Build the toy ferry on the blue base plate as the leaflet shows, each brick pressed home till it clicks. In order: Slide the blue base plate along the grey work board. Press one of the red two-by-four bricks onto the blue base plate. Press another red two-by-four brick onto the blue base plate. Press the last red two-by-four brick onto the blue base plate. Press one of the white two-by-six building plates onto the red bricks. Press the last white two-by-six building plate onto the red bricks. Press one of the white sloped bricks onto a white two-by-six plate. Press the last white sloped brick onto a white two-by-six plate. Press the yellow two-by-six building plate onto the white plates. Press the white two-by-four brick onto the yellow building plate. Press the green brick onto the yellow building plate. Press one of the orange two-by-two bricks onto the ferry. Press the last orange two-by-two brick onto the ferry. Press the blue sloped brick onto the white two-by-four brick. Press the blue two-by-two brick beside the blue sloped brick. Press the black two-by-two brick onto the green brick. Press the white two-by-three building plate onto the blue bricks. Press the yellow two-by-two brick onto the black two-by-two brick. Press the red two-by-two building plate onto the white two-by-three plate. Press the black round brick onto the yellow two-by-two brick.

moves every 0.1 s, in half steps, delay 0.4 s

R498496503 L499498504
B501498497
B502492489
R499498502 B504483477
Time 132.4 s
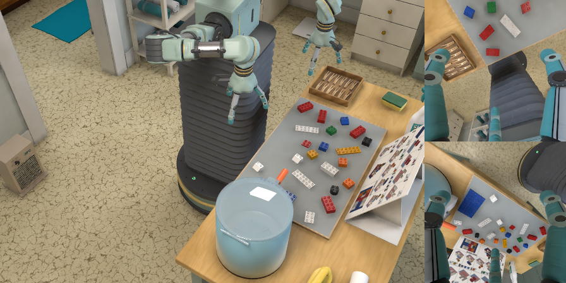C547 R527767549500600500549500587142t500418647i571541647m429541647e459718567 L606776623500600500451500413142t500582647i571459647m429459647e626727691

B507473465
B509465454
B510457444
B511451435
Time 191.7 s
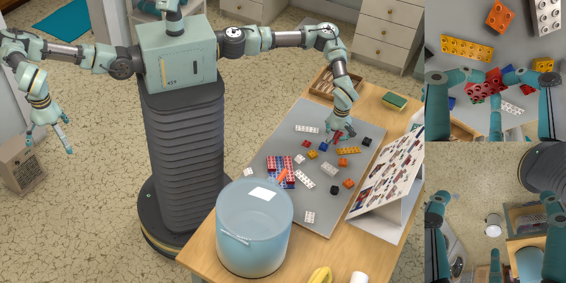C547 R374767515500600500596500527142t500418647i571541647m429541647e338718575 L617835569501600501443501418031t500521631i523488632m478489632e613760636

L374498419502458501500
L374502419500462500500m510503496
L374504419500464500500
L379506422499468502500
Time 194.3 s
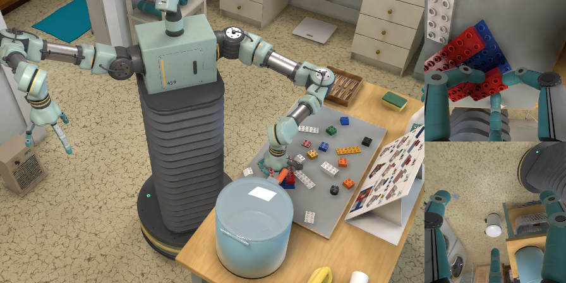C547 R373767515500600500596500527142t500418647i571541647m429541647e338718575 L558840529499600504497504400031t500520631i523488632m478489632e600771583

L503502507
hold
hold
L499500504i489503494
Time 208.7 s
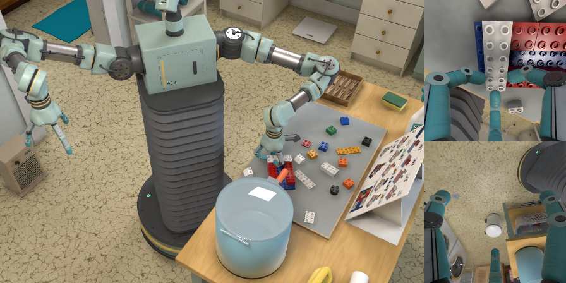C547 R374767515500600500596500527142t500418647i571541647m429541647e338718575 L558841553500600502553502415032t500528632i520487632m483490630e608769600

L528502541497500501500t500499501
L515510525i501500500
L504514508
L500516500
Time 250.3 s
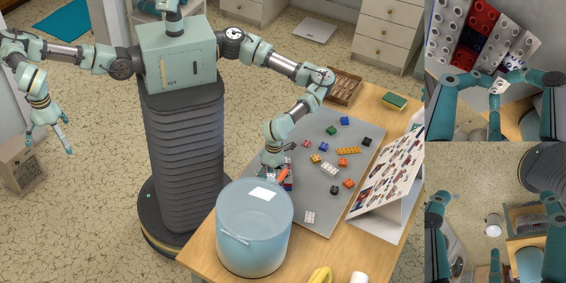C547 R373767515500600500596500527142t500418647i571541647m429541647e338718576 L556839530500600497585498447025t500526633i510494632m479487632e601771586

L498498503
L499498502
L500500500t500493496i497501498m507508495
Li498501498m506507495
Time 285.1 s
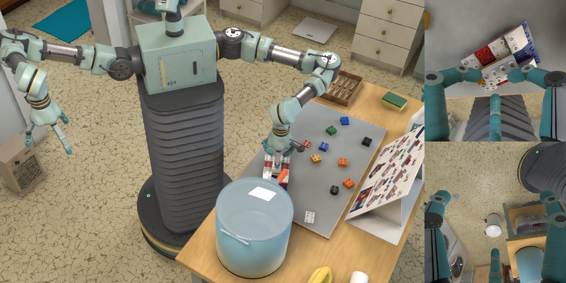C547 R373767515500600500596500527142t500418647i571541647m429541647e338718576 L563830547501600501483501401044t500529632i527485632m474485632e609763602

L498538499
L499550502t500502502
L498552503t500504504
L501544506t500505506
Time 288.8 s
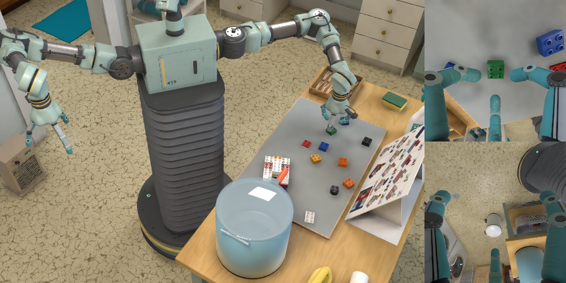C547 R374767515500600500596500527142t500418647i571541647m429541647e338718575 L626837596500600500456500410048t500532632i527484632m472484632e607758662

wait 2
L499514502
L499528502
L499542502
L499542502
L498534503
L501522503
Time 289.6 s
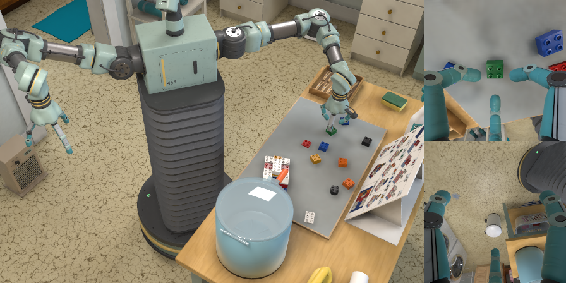C547 R374767515500600500596500527142t500418647i571541647m429541647e338718575 L626838596500600500456500410048t500532632i527484632m472484632e608758661

hold
L499502502
hold
hold
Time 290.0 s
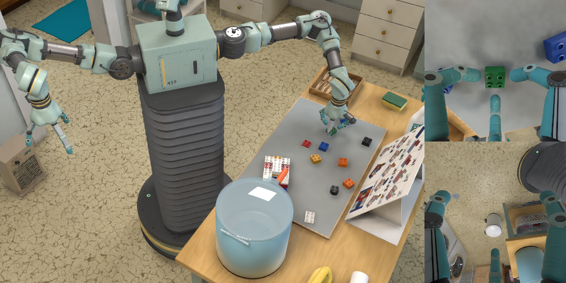C547 R374767515500600500596500527142t500418647i571541647m429541647e338718575 L626845596500600500456500410048t500532632i527484632m472484632e608758659

Lt500496500i496502500m505503500
hold
Li496502500m504502500
Li496503500m504502500
Lt500494500i496503500m504502500
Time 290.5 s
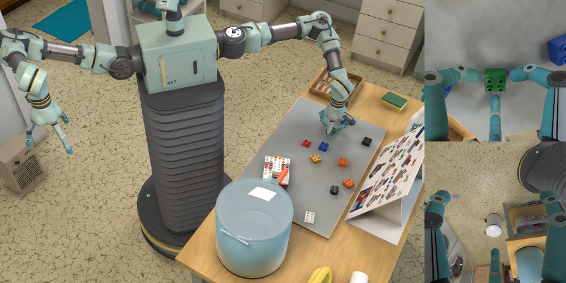C547 R374767515500600500596500527142t500418647i571541647m429541647e338718575 L626846596500600500456500410048t500532632i527484632m472484632e608759659

Li496503500m504502500
Lt500500501i499500500m504502500
Li500500499m504502500
Lt500502499m504502500
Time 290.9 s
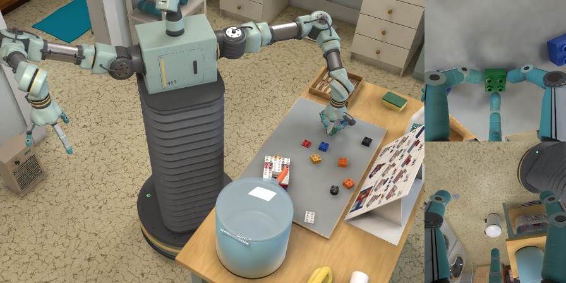C547 R374767515500600500596500527142t500418647i571541647m429541647e338718575 L626846596500600500456500410039t500528632i523486632m477487632e608759659

Lm502501500
Lt500496498i496503498m502501498
Lt500494498i494504497m504502497
Lt500496499i495503498m503502498
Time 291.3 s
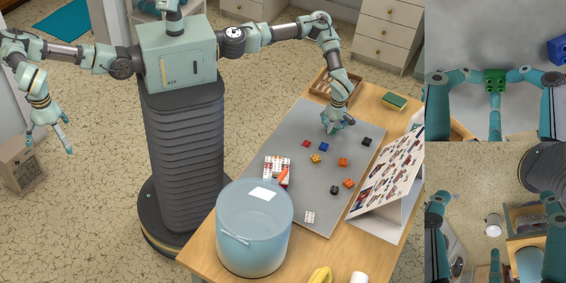C547 R374767515500600500596500527142t500418647i571541647m429541647e338718575 L626846596500600500456500410034t500527633i522487633m481489632e608759659

Lt500496499i495504498
L496496499t500495498i494505497m504503498
L481482489500506500500
L458466473500512500500i493506496
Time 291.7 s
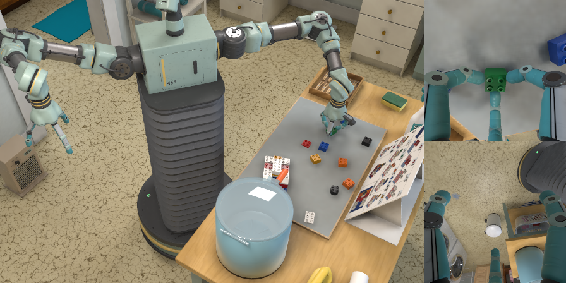C547 R374767515500600500596500527142t500418647i571541647m429541647e338718575 L626846596500600500456500410031t500526632i521487632m483490632e608759659

L427452450500522500500
L401446432500532500500t500494497m505502498
L383446420498542499500
L375450417498548499500
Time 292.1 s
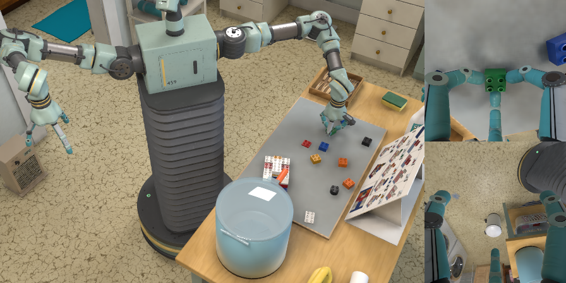C547 R374767515500600500596500527142t500418647i571541647m429541647e338718575 L624845595500600500455500411031t500526633i521487632m483491631e609758659

L373456416498552499500
L372458415499554502500i492506495
L373462413499554502500i492507495e515502375
L373466413499552502500t500493496e509496363
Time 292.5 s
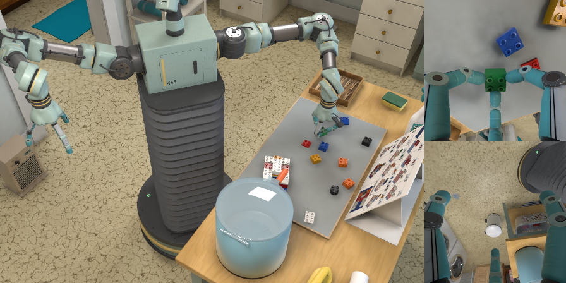C547 R374767515500600500596500527142t500418647i571541647m429541647e338718575 L608836584500600499439500421030t500526633i521487632m484491631e611759651

L378474416497544501500m505502497e499494359
L387482425499538502500
L409496442499526502500
L434506458500518500500i491508494
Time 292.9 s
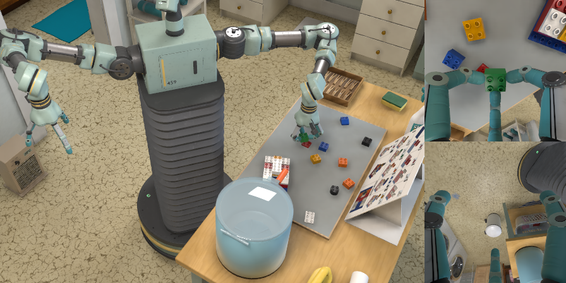C547 R374767515500600500596500527142t500418647i571541647m429541647e338718575 L589831571500600499419499441030t500526633i521487632m484491631e613760637

L463510480m505502498
L484506491
hold
L501498503499500502500
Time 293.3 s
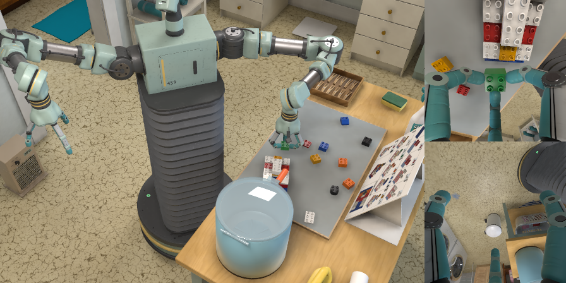C547 R374767515500600500596500527142t500418647i571541647m429541647e338718575 L569827557500600498408499461030t500526633i521487632m484491631e612759614

hold
hold
L502508494494502501500
L501520488490502500500
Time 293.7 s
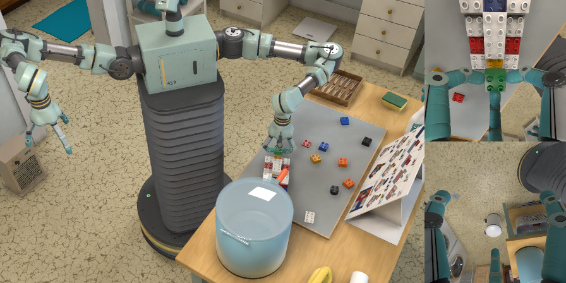C547 R374767515500600500596500527142t500418647i571541647m429541647e338718575 L565829555500600498406499465030t500526633i521487632m484491631e611760608

L501528488490502500500
L501528496
L500524500
L500518500
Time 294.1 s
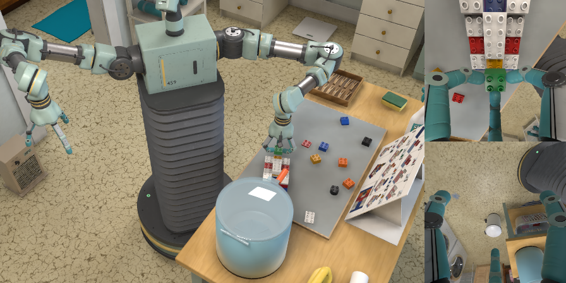C547 R373767515500600500596500527142t500418647i571541647m429541647e338718575 L565830554499600497406498465030t500526633i521487632m484491631e611761609

L498510499
L498504499
L498502499
L497500501
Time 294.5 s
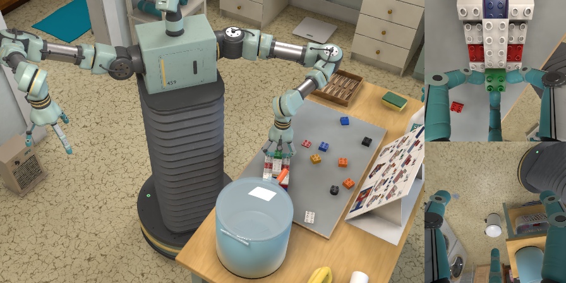C547 R374767515500600500596500527142t500418647i571541647m429541647e338718575 L565835552499600493406497466030t500526633i521487632m484491631e611763609

L498498499t500492496i491509494m505501499
L500498500
L503498499
hold
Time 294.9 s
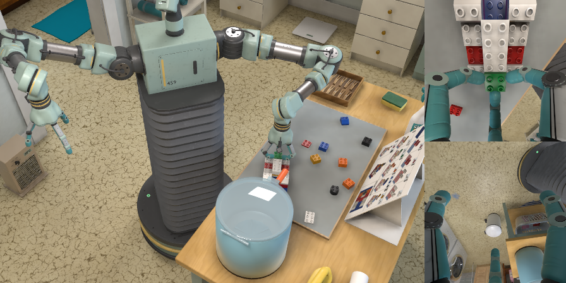C547 R374767515500600500596500527142t500418647i571541647m429541647e338718575 L564836552499600493406497466030t500526633i521487632m484491631e611764608

L502500504
hold
hold
L501502503
L499506502
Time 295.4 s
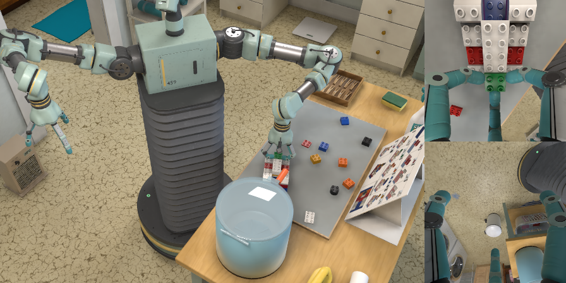C547 R373767515500600500596500527142t500418647i571541647m429541647e338718575 L564836552499600493406497466030t500526633i521487633m485490632e611764608

L499508502
L501508503
hold
hold
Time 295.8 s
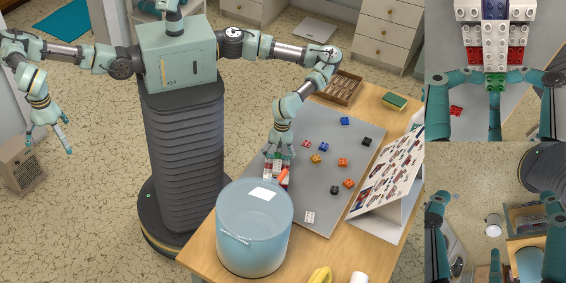C547 R373767515500600500596500527142t500418647i571541647m429541647e338718575 L564836552499600493406497466030t500526633i521487633m485490632e611764608

L501510503t500491495i489511492m505503498
L501512503t500486492i482514486m512507493
L501518503t500483490i480516483m515509490
L501520503
hold
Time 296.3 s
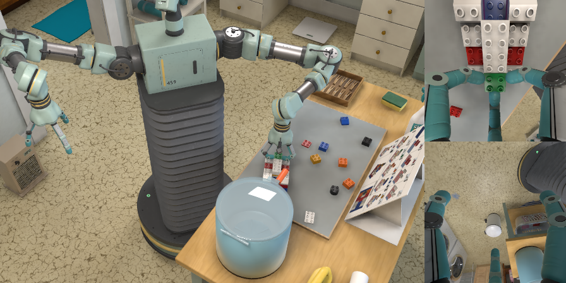C547 R373767515500600500596500527142t500418647i571541647m429541647e338718575 L564836552499600493406497466030t500526632i521487632m485490631e611764608

hold
Lt500484491i480514485m515510487
hold
hold
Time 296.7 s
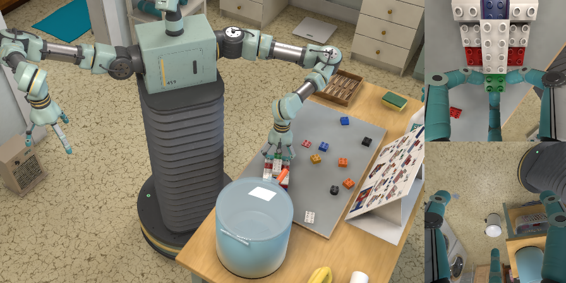C547 R373767515500600500596500527142t500418647i571541647m429541647e338718575 L564837552499600493406497466029t500525632i521486632m486490631e611765608

Lm514510491
L501504498t500492496i490509494m507505496
L501496498t500500501i500501500m500500501
L501476498t500502500i501499500m499499500
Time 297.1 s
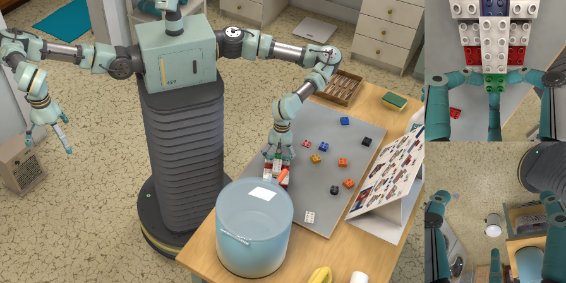C547 R373767515500600500596500527142t500418647i571541647m429541647e338718575 L564838552499600493406497466028t500525631i519484631m487491628e611765608

L499444497t500503500i503499500m497498500
L513432499500498500500t500505500i504498500m496498500
L535446502502496501500t500506501i506498502m490495502
L570476504503488502500i505499501m490495503
L603496502507482505500t500502500i504501500m491496503
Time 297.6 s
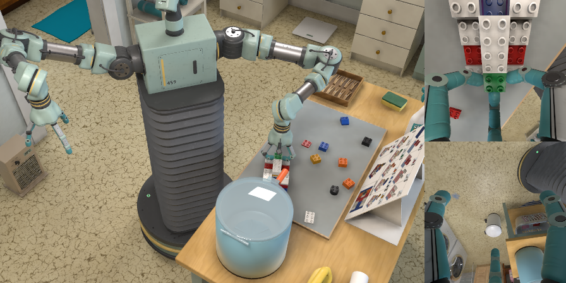C547 R374767515500600500596500527142t500418647i571541647m429541647e338718575 L564837552499600493406497466029t500526632i520484632m486490629e611764608

L625506501509474508500m494498502
L635510500510470510500i502501500
L637512502510466510500m498499501
L639512503510464510500
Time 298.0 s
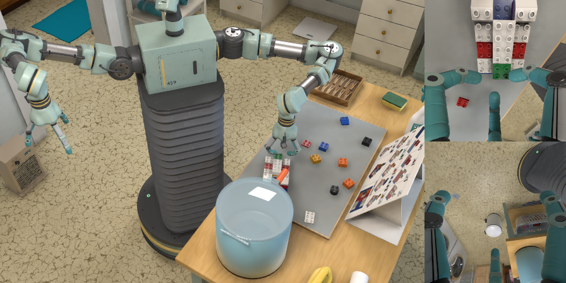C547 R373767515500600500596500527142t500418647i571541647m429541647e338718575 L571829552498600494407496463044t500532633i525483633m478486631e612760614

L637514502508462510500
L637516502508464510500m499500500
L633518501508468510500e496502473
L627518502506472509500
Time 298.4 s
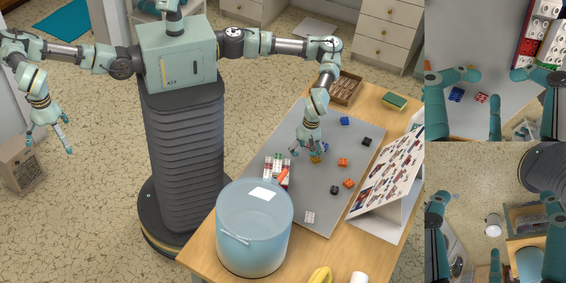C547 R374767515500600500596500527142t500418647i571541647m429541647e338718575 L594831551493600500416494447047t500532632i527484633m473484632e613760620

L608516501504478505500
L583516503502484504500
L552514502502490501500
L527508504
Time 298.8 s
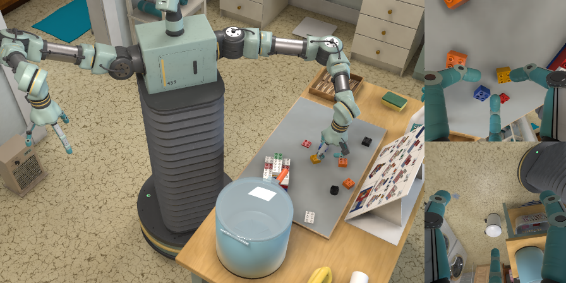C547 R374767515500600500596500527142t500418647i571541647m429541647e338719575 L617834551486599503429492430048t500532632i528484633m473484632e612761617

hold
hold
hold
L500514500
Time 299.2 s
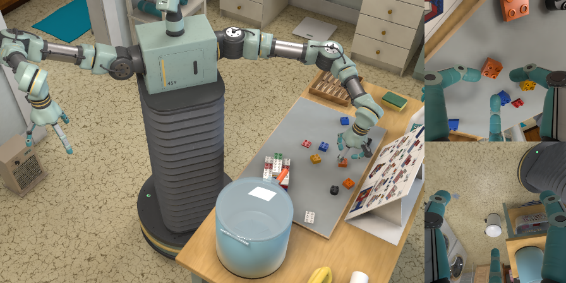C547 R374767515500600500596500527142t500418647i571541647m429541647e338719575 L630837551483598503436491424048t500532632i528484633m472484632e612762613

L498530499
L498544499
L497546501
L497536501
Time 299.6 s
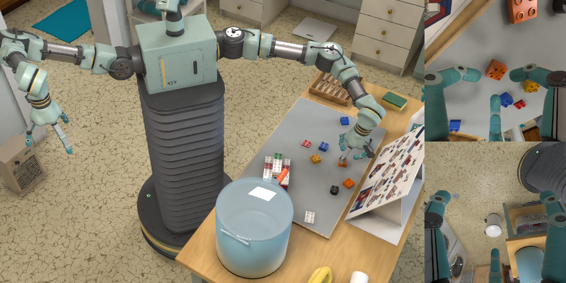C547 R374767515500600500596500527142t500418647i571541647m429541647e338718575 L631837551483599503436491423048t500532632i528484633m472484632e612763612

L499522502
L499510502
hold
hold
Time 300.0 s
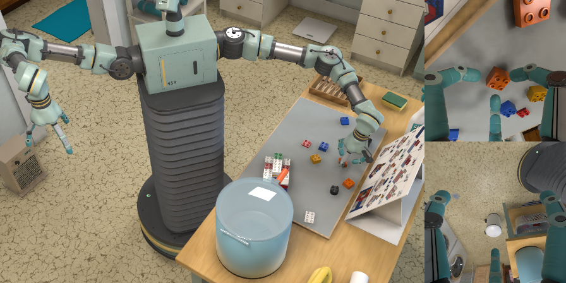C547 R374767515500600500596500527142t500418647i571541647m429541647e338718575 L631845551483599503436492423048t500532632i528484633m472484632e611766610

hold
Lt500497500i496502500m504502500
Lt500496500i496503500
Li496503500m504502500
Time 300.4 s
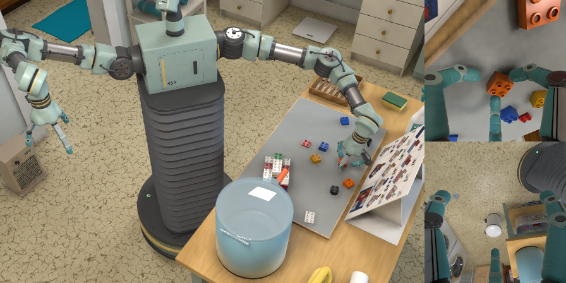C547 R374767515500600500596500527142t500418647i571541647m429541647e338718575 L631847551483599503436492423048t500532632i528484633m472484632e611767609

Li496503500m504502500
Lt500494500i496502500m504502500
Li496502500m504502500
Lt500500501i495502500m500501500
Lt500502500i496502500m500501500
L499498504i496503500
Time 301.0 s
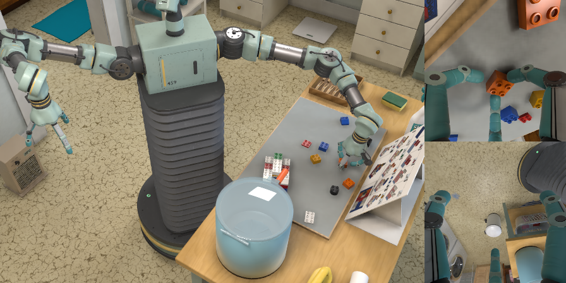C547 R374767515500600500596500527142t500418647i571541647m429541647e338718575 L631847551483599503436492423038t500528632i523487633m477487632e611767609

Li496503500
Li496503500
Li495502500
Li495502500
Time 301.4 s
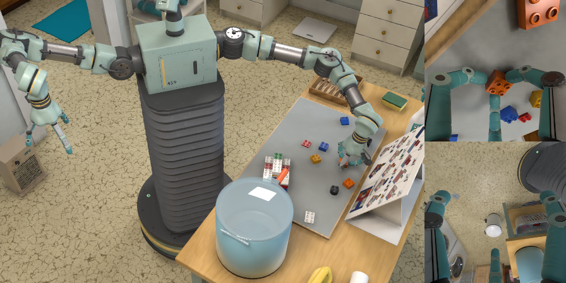C547 R374767515500600500596500527142t500418647i571541647m429541647e338718575 L631847551483599503436492423033t500527633i518489633m478487633e611767609

Li495502500
Lt500497499i499501499m502501499
Lt500495499i497502497m505503498
Lt500493497i495503495m507504496
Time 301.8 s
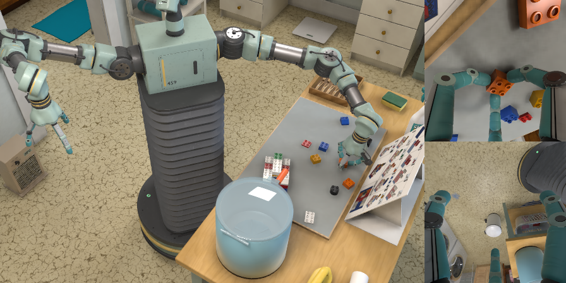C547 R374767515500600500596500527142t500418647i571541647m429541647e338718575 L631847551483599503436492423030t500528633i514492633m478487633e611767610

Lt500494498
hold
hold
L480480501m507505496
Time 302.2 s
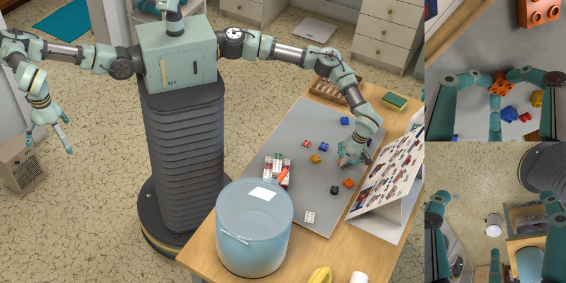C547 R374767515500600500596500527142t500418647i571541647m429541647e338718575 L631847551483599503436492423027t500526633i511493632m479487633e611767610

L455464498t500494497
L419450498m507506496
L389448496499500502500
L369450497
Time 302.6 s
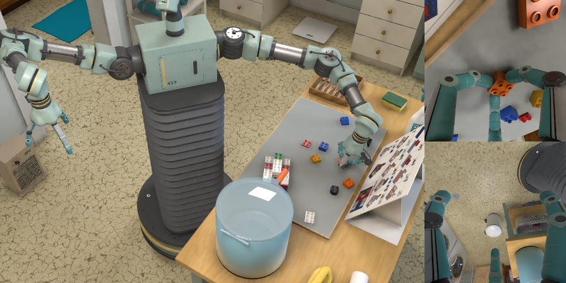C547 R374767515500600500596500527142t500418647i571541647m429541647e338719575 L631847551483599503436492423026t500526633i510493632m479487632e611767610

L361452497499498504500t500493496i494503496m508506495
L359456498i493504496m509507495
L360460496501498506500
L364466497
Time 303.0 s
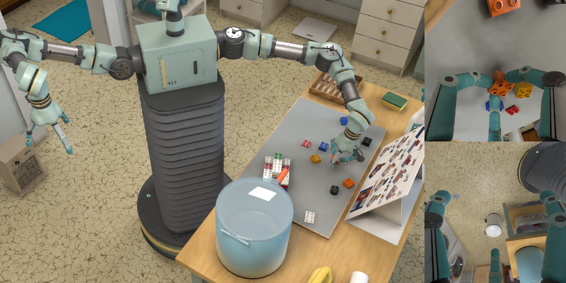C547 R374767515500600500596500527142t500418647i571541647m429541647e338718575 L620841551483599503436491423026t500526633i510493632m479487632e612764615

L374472496
L396482499e496496471
L422492500501500503500
L456496501
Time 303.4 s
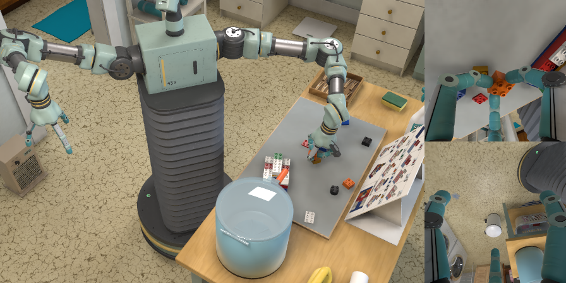C547 R374767515500600500596500527142t500418647i571541647m429541647e338718575 L596833550482598502437490423026t500526633i510493632m479487633e613762618

L480498501
hold
hold
L501498503
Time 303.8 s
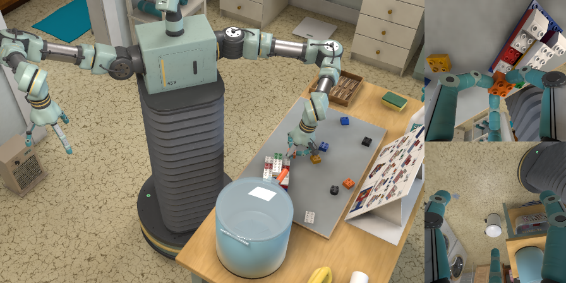C547 R373767515500600500596500527142t500418647i571541647m429541647e338718575 L576830549481598503437490423025t500526633i509494632m480486633e612762613

hold
Lt500492496i495503496m508508494
hold
L501498503
hold
